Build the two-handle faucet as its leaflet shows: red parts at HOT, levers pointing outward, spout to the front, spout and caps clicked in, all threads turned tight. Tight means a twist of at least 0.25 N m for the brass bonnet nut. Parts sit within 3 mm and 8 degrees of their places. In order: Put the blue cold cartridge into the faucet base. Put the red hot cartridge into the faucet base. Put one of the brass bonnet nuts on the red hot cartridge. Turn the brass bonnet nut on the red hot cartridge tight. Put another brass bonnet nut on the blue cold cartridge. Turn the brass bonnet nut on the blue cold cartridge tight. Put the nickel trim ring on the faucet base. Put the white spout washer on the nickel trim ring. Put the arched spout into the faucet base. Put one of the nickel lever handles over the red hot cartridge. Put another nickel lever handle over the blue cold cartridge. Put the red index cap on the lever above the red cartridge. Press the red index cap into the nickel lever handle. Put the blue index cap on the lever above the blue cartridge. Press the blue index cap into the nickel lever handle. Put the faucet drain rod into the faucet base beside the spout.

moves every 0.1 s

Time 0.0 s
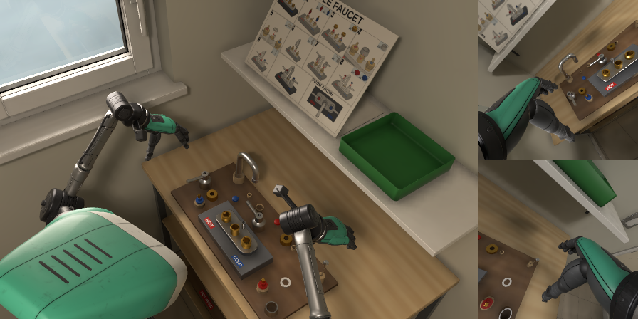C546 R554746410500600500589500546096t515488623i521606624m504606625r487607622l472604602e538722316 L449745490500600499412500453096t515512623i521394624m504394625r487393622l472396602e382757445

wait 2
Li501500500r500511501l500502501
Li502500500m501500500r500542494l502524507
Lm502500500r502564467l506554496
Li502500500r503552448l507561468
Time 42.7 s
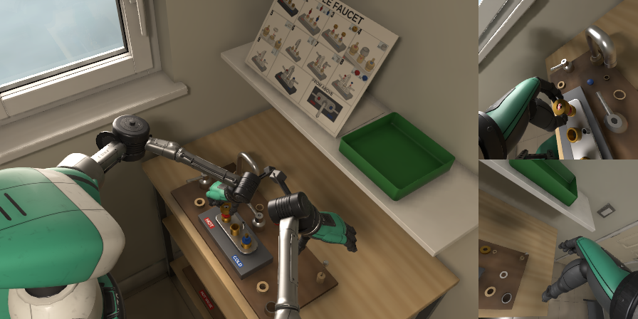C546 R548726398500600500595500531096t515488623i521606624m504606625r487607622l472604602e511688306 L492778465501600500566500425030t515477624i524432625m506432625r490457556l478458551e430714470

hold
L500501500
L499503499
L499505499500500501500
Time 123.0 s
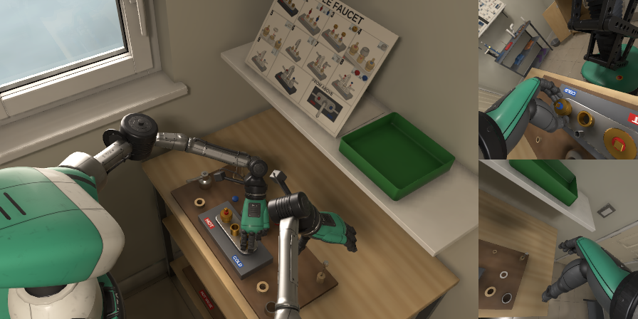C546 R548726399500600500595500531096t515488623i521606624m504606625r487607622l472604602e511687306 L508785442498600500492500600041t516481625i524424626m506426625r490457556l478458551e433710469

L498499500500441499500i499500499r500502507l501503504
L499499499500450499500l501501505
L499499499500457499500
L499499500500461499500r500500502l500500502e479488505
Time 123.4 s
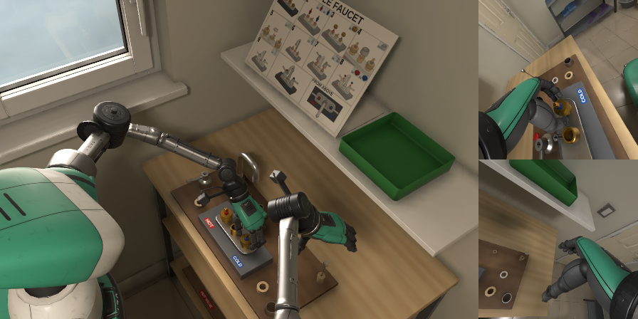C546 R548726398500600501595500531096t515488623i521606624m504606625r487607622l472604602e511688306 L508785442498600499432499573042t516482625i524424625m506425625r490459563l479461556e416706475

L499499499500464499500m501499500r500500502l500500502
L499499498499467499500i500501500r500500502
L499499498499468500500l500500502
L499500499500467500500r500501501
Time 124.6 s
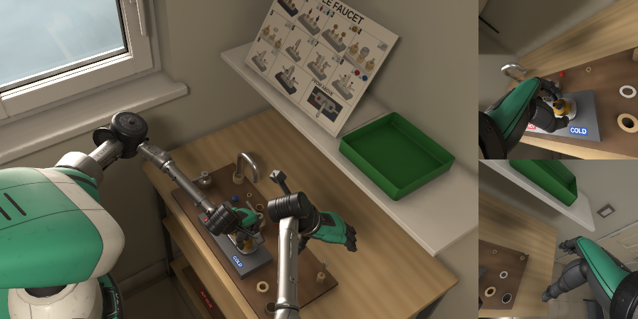C546 R548726399500600500595500531096t515488623i521606624m504606625r487607622l472604602e511687306 L508784442502600498458499409042t516482625i523425625m507424625r490460566l478461559e430713470

L499502499501438502500e545519473
L500502498500439502500
L500502498500448502500
L499501498500470502500
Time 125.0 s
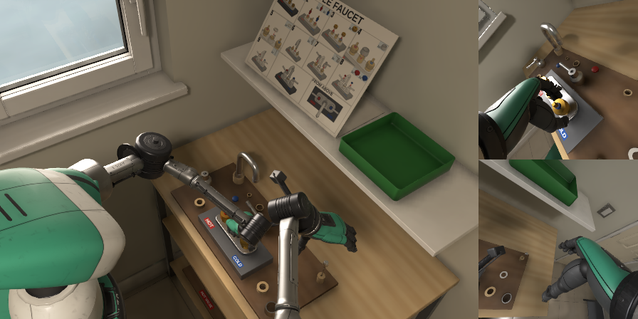C546 R548726398500600500595500531096t515488623i521606624m504606625r487607622l472604602e511688306 L508785442502600500539499408042t516482625i523425625m507424625r490460566l478461559e445721459

hold
L499500500500499501500
L499500500
Lt499495500i500503500m500504500
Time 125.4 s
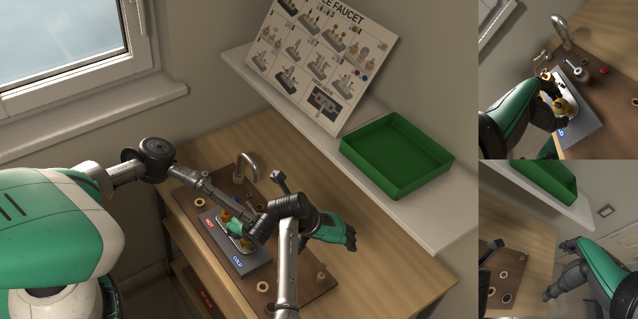C546 R548726398500600500595500531096t515488623i521606624m504606625r487607622l472604602e511688306 L508785442501600500547500412042t516482625i523425625m507424625r490460566l478461559e447722458

Li500504500
Lt500495500i500504500m500505500
Lt500495500i500499500m499500500
Lt500496500
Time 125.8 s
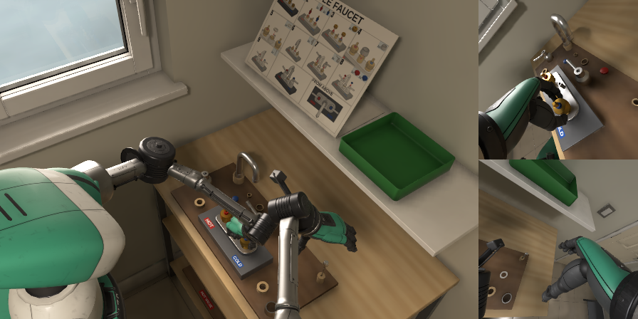C546 R548726399500600500595500531096t515488623i521606624m504606625r487607622l472604602e511688306 L508785442500600500547500412034t515477625i524427625m507428625r490460566l478461559e447721458

Lt500499500i500501500m500501500
Lt501493498i500505500m500506499r500500499l501500499
Lt501487497i499509499m500509498r500500497l501500497
L500500500500508500500t501484495i499509498m500510497
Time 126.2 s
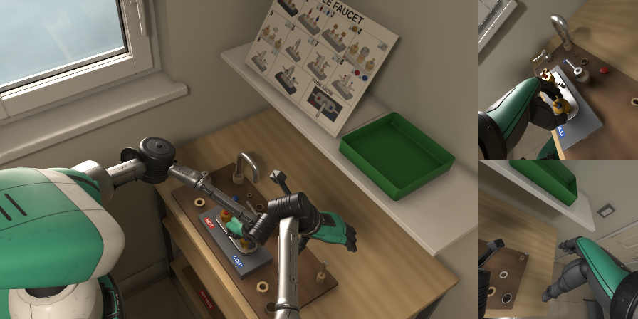C546 R548726399500600500595500531096t515488623i521606624m504606625r487607622l472604602e511688306 L508785442500600500546500411031t515474624i524428625m506429625r490460564l479461557e447721458

L500500500500528500500t501484496i499509498m500510497r500500497
L499499501500547500500t501484496i499509498r500500497l501500498e477484521
L499499501500555500500l501499498
L499500501499556499500r500500497l500499498
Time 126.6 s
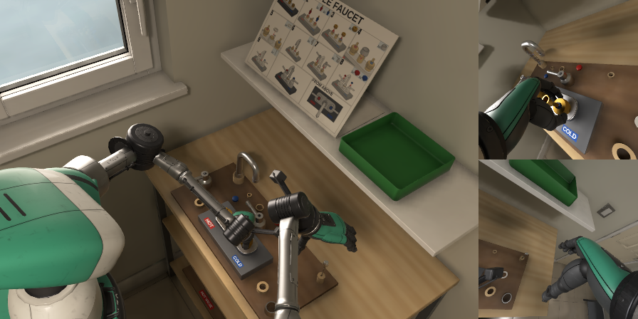C546 R548726398500600501595500531096t515488623i521606624m504606625r487607622l472604602e511687306 L508786442500600500483500402030t515475624i524429625m506430625r490460561l479460555e439717465

L500500500499556499500r500500497l500500498e458482523
L500499500499557500500
L500499500499557500500r500499498l500499498
L500499500499556499500
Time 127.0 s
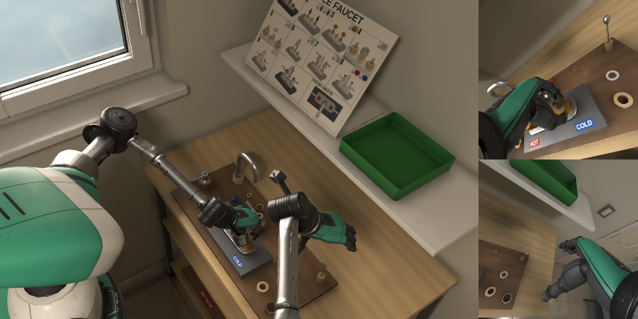C546 R548726399500600500595500531096t515488623i521606624m504606625r487607622l472604602e511687306 L507786443499600499417499445030t515475624i523429625m506430625r490460558l479460552e421710473

L500499499499553499500e468486508
L500500499499549499500r500499499l500499499
L500500499499542499500e490487503
L500499499499535499500
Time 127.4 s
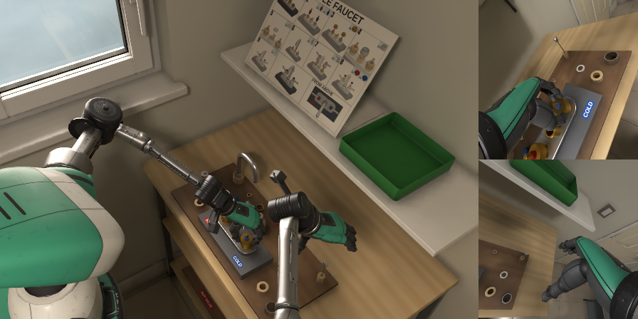C546 R548726399500600500595500531096t515488623i521606624m504606625r487607622l472604602e511687306 L507786443499600499400499507030t515475624i523429625m506430625r490459557l478458551e412705475

L500499499499532500500r499499499
L500500500499531500500
L501500500500531499500
L501500500500532499500
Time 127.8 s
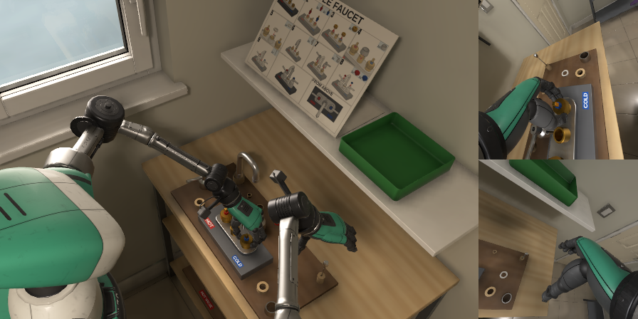C546 R548726398500600500595500531096t515488623i521606624m504606625r487607622l472604602e511687306 L508786443499600499413500550030t515475624i524429625m506430625r490458556l478458551e413703475

L501500500500533500500e511514497
L501500499500540501500e517522494
L501500499499549500500
L501500499499555500500t499483496m500507498r500499499
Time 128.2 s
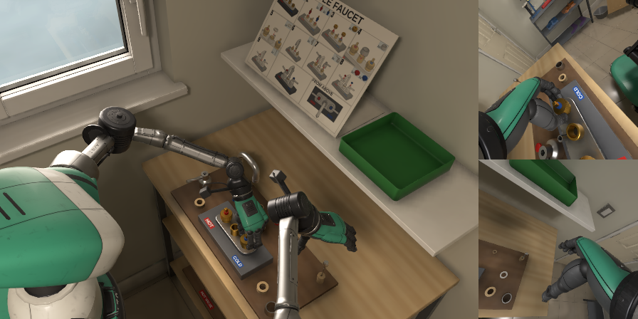C546 R548726399500600500595500531096t515488623i521606624m504606625r487607622l472604602e511687306 L508786443499600500449500586030t516475624i524429625m506430625r490458556l478458551e421710473

L501500499499557500500
L501500499500558500500e551507478
L501500498500558500500
L500500498501557501500e549499471
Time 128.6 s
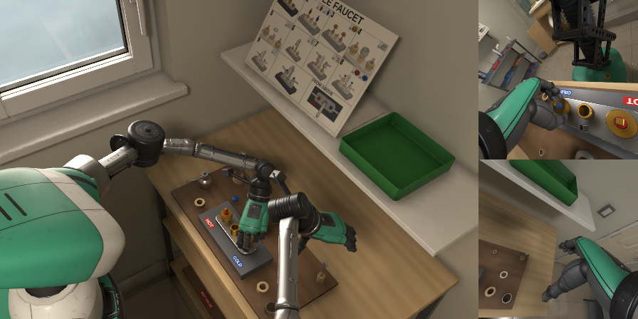C546 R548726399500600500595500531096t515488623i521606624m504606625r487607622l472604602e511688306 L508786442499600499536501593030t516475625i524429625m506430625r490457556l478458551e440714465

L500499499501555501500
L500499499501539501500
L500499499501518501500
Lt498482495
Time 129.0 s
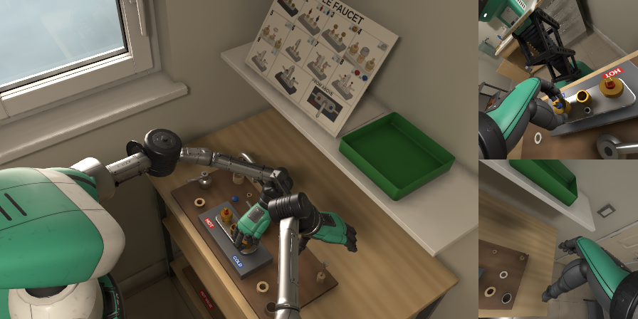C546 R548726398500600500595500531096t515488623i521606624m504606625r487607622l472604602e511687306 L508786442499600499573502569030t516475625i524429625m506430625r490457556l478458551e451713457

hold
Lt498485496i499506499m500506498
L500499500501499500500t500494499i500503500m500503500
L500499500501497500500t501500500i500499500m500499500
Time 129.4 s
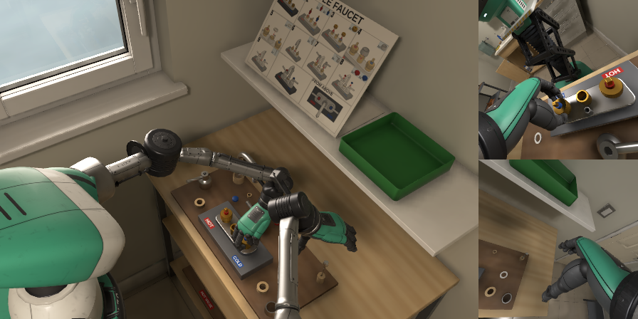C546 R548726399500600500595500531096t515488623i521606624m504606625r487607622l472604602e511687306 L508786442499600499573501569031t516476625i524429625m506430626r490457556l478458551e452713457

L500499500501495500500t500501500
L500498500501492500500t500502500i500498500m500498500e496496504
L500498500501475500500t500502500i500498500m500498500
L499499501500454500500t500504500i500496500m500496500
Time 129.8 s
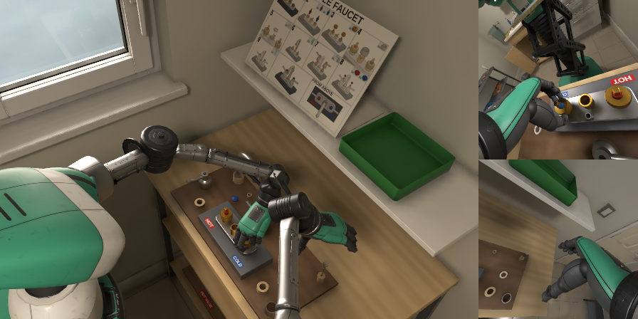C546 R549726398500600501595500531096t515488623i521606624m504606625r487607622l472604602e511687306 L509785442499600500553500585037t516479625i524426625m506427626r490457556l478458551e449713459

L498500502500442500500i500498500e455498530
L498500502500439500500i499500500
L498499501500438500500t500502500i500501500r500500503l501502502
L498499501500438499500r500501504l500501503e447490521
